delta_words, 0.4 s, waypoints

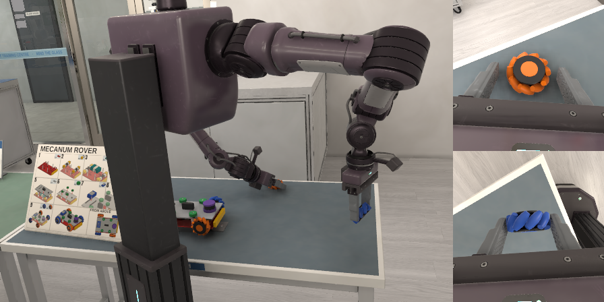R 294 530 1004, 0 100 0, -64 0 -77, 59. L 123 665 1531, 62 58 53, 65 0 -76, 80. Base. Camera 1482, -3 32 95, 100 9 0

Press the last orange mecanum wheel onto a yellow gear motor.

R right 0 close 10 L right 0 tipaway 0 close 56 B500500500
